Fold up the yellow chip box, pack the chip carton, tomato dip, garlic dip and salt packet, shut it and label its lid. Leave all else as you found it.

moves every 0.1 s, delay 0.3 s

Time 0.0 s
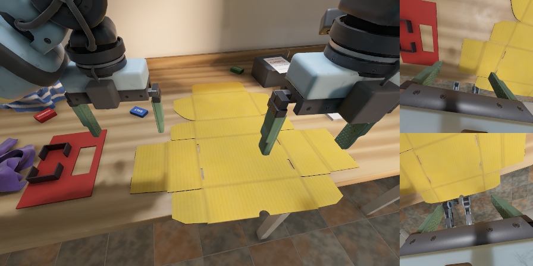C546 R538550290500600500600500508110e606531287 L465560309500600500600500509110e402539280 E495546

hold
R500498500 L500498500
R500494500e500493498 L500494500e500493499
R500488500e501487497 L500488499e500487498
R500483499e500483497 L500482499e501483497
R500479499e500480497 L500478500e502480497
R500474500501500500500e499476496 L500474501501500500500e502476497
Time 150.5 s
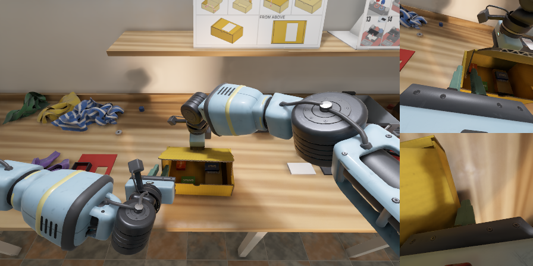C546 R498631357500599512504488599000e551552301 L470613323505546589600501494019e396567288 E500546

R500511508515500499500e503492501 L464500497496500500500e464484473
R501507508517500499500 L483499495489500500500e482483487
R502502510518500499500 L498496493485500500500e495482498
R502501509518500499500e505496501 L503497491483499501500
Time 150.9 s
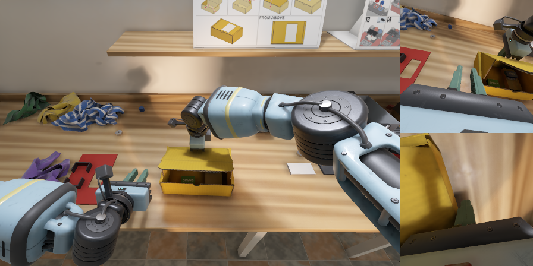C546 R498633359501598521504478598000e552551301 L454612319504547588600502494019e382562279 E500546

R500500507515500500500e508501500 L502497491482499501500
R500501504 L502496491482499501500
R500500502503499500500 L502495490482499501500
L502497490482500500500
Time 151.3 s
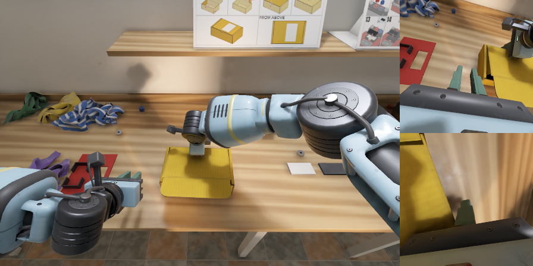C546 R498633362502590544504456590000e553547301 L453610316503565576600501495019e377555276 E500546

L502496490483500500500
L501495489483499501500
L514497491484499501500e516487515
L535500494488500500500e533492529
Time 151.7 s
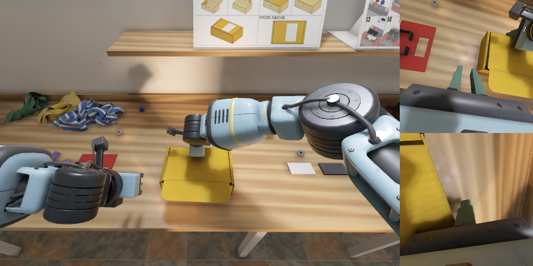C546 R498633362502588547504452588000e554548301 L454609311503583556600500495019e377548277 E500546

L549501495491500500500e547498536
L552502495492500501500e552502534
L550504496494500501500e552504529
L547508497496500500500e547507522
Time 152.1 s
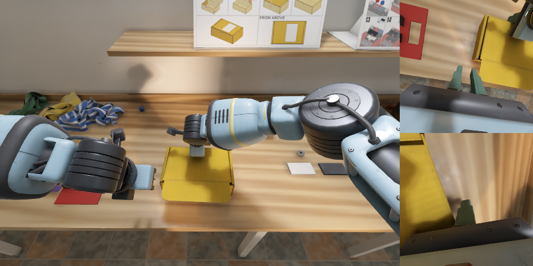C546 R498633363502588548503452588000e555548301 L464608308502593538600500496019e384543284 E500546

L543513498e543510516
L540515499499500499500e541511512
L530513499
L513507499
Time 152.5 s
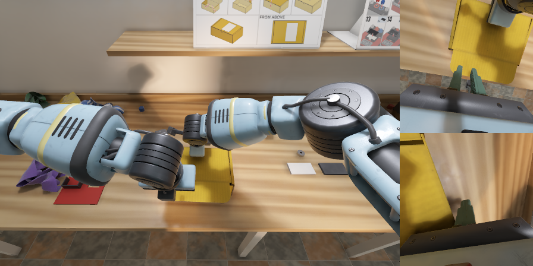C546 R498633362502588547504453588000e554548301 L485610306501595530600500496019e407545297 E500546

hold
L499500500
hold
L500507499500500500530
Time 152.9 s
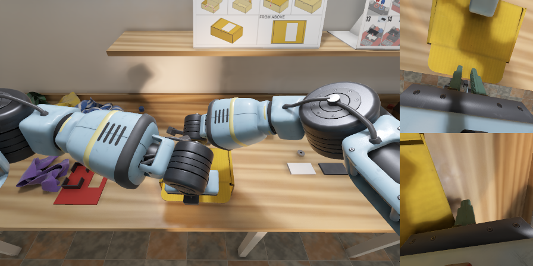C546 R498633362502588548504452588000e554547301 L495614305501596529600500496019e420549300 E500546

L500518495
L500524494
L500522497
L500518501
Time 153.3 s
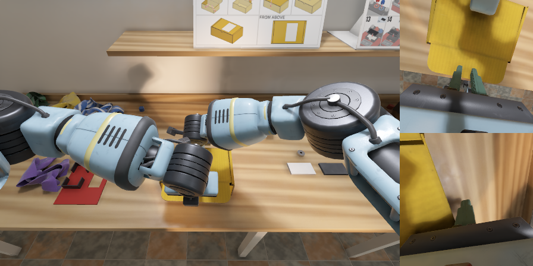C546 R498633362502588548503452588000e555547301 L495617305501596529600500496028e420549300 E500546

R500500500 L500515504
L500514506
L500513508
L500505503499500501500
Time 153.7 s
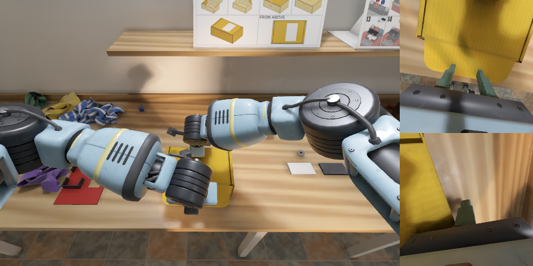C546 R498633362502588548503452588000e555548301 L495624304501596529600500496049e420555300 E500546

L499492494497500501500e500492501
L499484485496500500500e499489501
L499483479494500500500e499491501
L499489477493500501500
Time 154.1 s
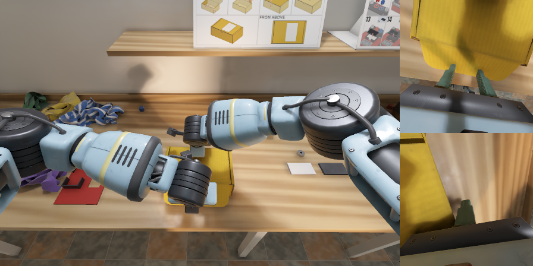C546 R498633362502588548503452588000e555548301 L495627305501596528600500496049e421557299 E500546

L499499479493500501500
L500511485494500500500
L500521495495500500500
L500520501
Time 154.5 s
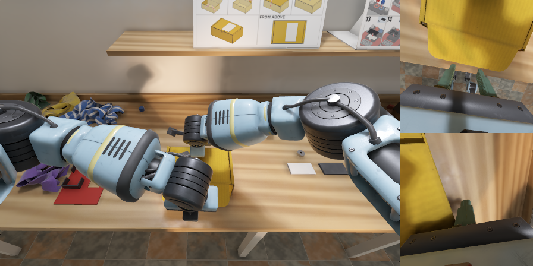C546 R498633362502588548503452588000e555548301 L495622296501598520600500496049e420554300 E500546

L500510501499500500500
hold
hold
hold
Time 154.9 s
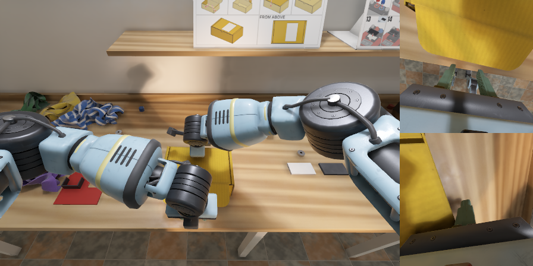C546 R498633362502588548503452588000e555548301 L495629294501599514600500496049e420559299 E500546

R500501497499500500500 L500503508
R500501494497500500500 L500505515
R500501495 L501504517
R500500498499500500500 L501501515
R499502497497500500500 L500498514e500494501
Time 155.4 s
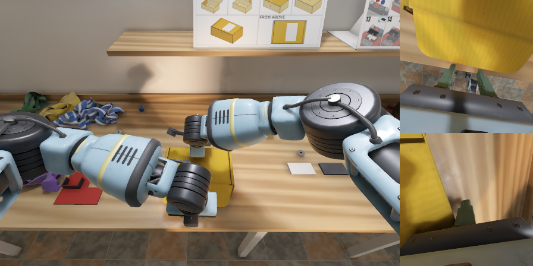C546 R498633362502588547503453588000e555548301 L495630296501599514600500496049e420559299 E500546

R499504494494500500500 L500495513
R498504492492500500500 L500493513
R498504492491499500500 L500492514
R498504492491499500500 L500490513
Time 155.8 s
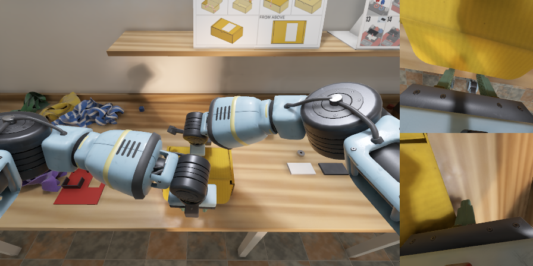C546 R498633361502590543504457590000e555548301 L495630301501599513600500496049e420559299 E500546

R499503492491500500500 L501489513
R499503492491500500500 L501488513
R499502493492499500500 L500488513
R499500494494499500500 L500487513
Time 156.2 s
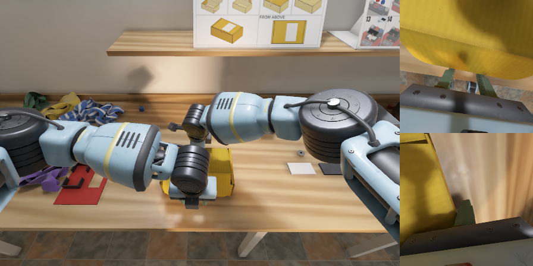C546 R498633359501596529504471596000e555550301 L495627305501599513600500496049e420557299 E500546

R499498495496500499500 L500487514
R499500497499500499500 L500491515503500500500
R498503499502499500500 L500496515505500500500
L501498515505500500500
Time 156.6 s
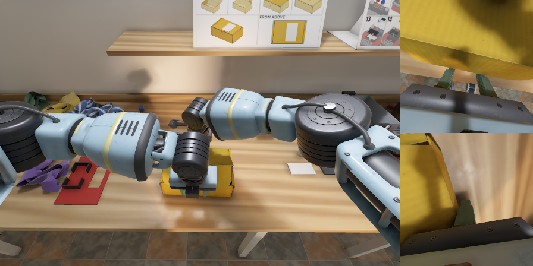C546 R498633357500599517504483598000e553552301 L496622310501599513600500496049e420554300 E500546

R499505500503500499500 L501498515505500500500
R500507502509500499500 L500498511
R499508505515500499500e504491501
R499510503512500499500
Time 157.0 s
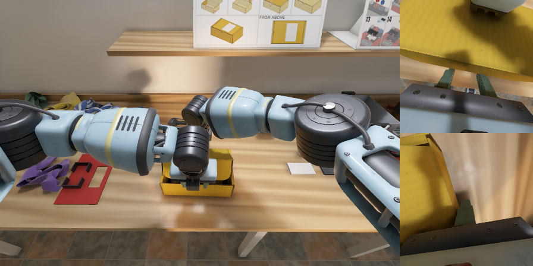C546 R498632357500599516504484599000e553552301 L496622315501598518600500496049e420553300 E500546

hold
hold
hold
hold
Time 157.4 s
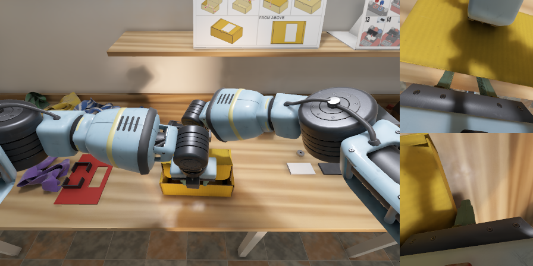C546 R498632358500597526504474596000e554550301 L496622317501598520600500496049e420554300 E500546

hold
L500496495498500500500
R500503501503500499500 L500493487496500500500e499494500
R500503504510500499500 L499488481499500500500e498490500
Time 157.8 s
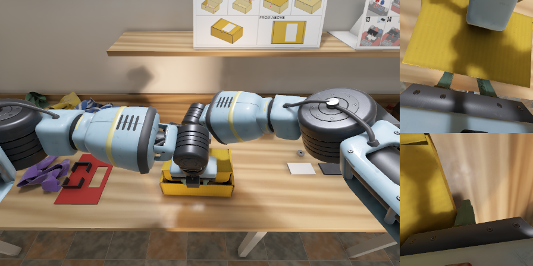C546 R498633358501596528504472596000e554550301 L496621317501598520600500496049e420553300 E500546

R500502508517500499500 L495483479503500500500
R500501509519500499500 L480482483504500500500
R500500509519499499500e504503501 L464481489504500500500
R500501506513499499500e505507501 L455482494503500500500
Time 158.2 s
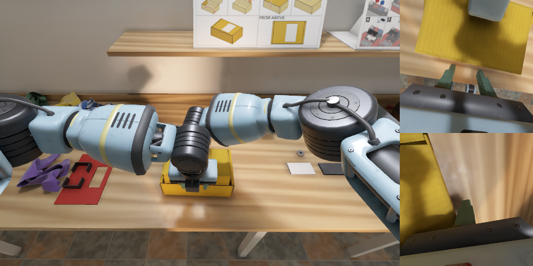C546 R498633360501593537504463593000e554549301 L495618310501598518600500496049e419551300 E500546

L452484498502500500500
R500502501502500500500 L451484499502500500500e451486475
L454485498502500500500
L472491499
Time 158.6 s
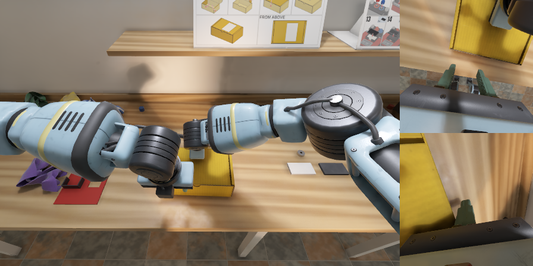C546 R498632362502584555503445584000e556548301 L479609306501597524600500496049e405546296 E500546

hold
hold
hold
R501486494
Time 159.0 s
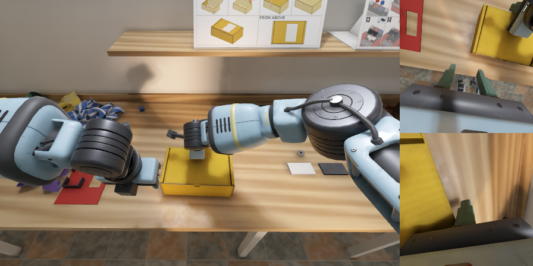C546 R498632363502583555503445583000e556548302 L464604305502597526600499496049e387542286 E500546

R501469487
R501460485502500500500
R506462485503500500500e515468498
R521469493507500500500
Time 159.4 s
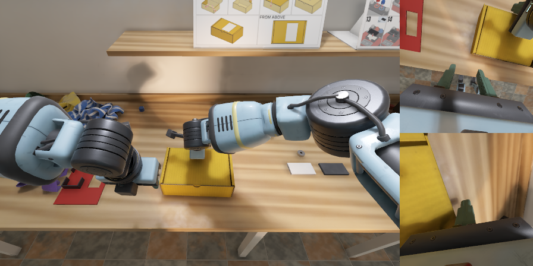C546 R498630361502584555503445583000e557546301 L464604305501597526600500496049e387542286 E500546

R537478501512499500500
R547487507515499500500
R550491509516499500500
R551493510517499500500e548512491
